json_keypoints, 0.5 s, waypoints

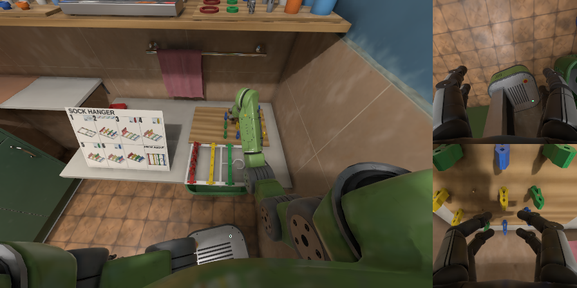R 663 -257 901, 51 -13 -85, 25 97 0, 42, tips 18 -29 147, 18 29 146, -18 29 146, -18 -28 146. L 83 440 684, 0 0 -100, 91 -42 0, 126, tips 18 74 147, 18 -74 147, -18 -74 147, -18 74 147. Base. Head -12 54. Camera 103 -14 1471, 57 -12 -81, -20 -98 0
{"right": {"points": [602.1, -241.5, 1003.8, 655.3, -286.7, 901.4, 670.6, -226.5, 901.6], "thumb": [18.3, -29.0, 146.8], "index": [18.4, 29.1, 146.2], "middle": [-18.4, 28.7, 146.4], "ring": [-18.4, -28.4, 146.5]}, "left": {"points": [82.9, 439.7, 803.9, 149.6, 408.8, 684.1, 17.1, 470.5, 683.7], "thumb": [18.4, 74.0, 146.6], "index": [18.4, -74.0, 146.6], "middle": [-18.4, -74.1, 146.5], "ring": [-18.4, 74.1, 146.5]}, "base": [0.0, 0.0, 0.000], "head": [-0.202, 0.949]}

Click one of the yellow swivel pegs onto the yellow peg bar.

{"right": {"points": [601.9, -240.0, 962.2, 660.0, -265.7, 859.9, 664.9, -246.3, 859.7], "thumb": [18.2, -12.5, 146.9], "index": [18.4, 11.0, 146.3], "middle": [-18.4, 14.9, 146.6], "ring": [-18.4, -14.7, 146.7]}, "left": {"points": [83.0, 439.8, 803.8, 149.7, 409.0, 684.0, 17.3, 470.6, 683.5]}}
